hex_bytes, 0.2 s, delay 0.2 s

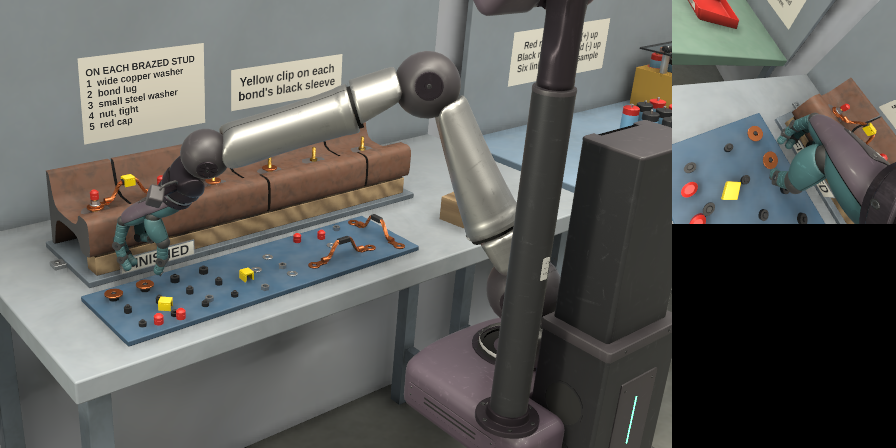R -288 682 1316, 1 100 0, -93 1 38, 39, tips 15 20 124, 24 73 126, 6 74 125, -10 40 66, -22 39 59. Base. Camera 1539, 2 41 91, 100 -4 0

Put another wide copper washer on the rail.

80380185D80080080097A800800800800800800800800800800800800800800800800800800
